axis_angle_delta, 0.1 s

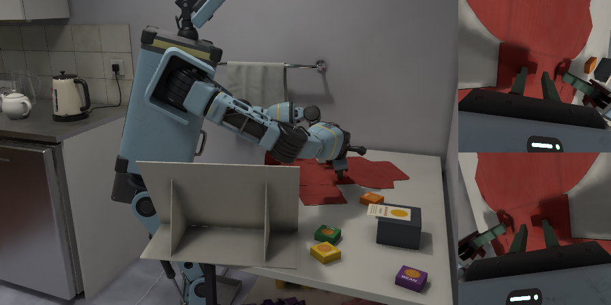R 604 -34 32, 28 52 -81, -5 -83 -55, 31. L 614 85 32, 20 -56 -80, -6 -83 56, 30. Base. Camera -4 -1497 641, 12 94 -32, 99 -14 -3

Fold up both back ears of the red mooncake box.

right position: 0.0 -0.1 -0.1; rotation: -0.93 0.36 -0.01 1.5; gripper: 3.6
left position: -0.1 0.1 -0.1; rotation: 0.78 0.53 -0.34 1.9; gripper: 3.6
base: 0.0 0.0 0.0
